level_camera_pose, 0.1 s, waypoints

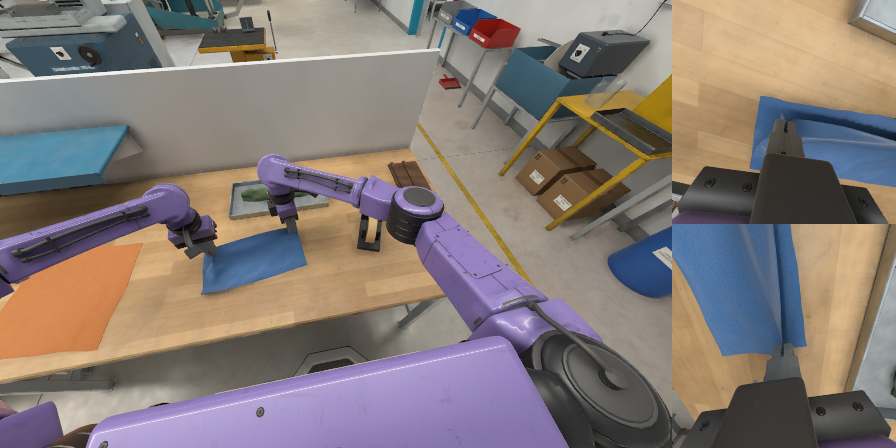R -136 579 391, 5 99 -13, -32 14 94, 2. L -362 574 309, -1 100 0, 94 1 33, 3. Base. Head -10 55. Camera 623, 0 82 57, 100 0 0
R466645348505599487468514594002 L410643327499600500594501533003 B500500500 E500500

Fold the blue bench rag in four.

R466645348505599487468514594003 L410644328491600497594509533005 B499500500 E502497
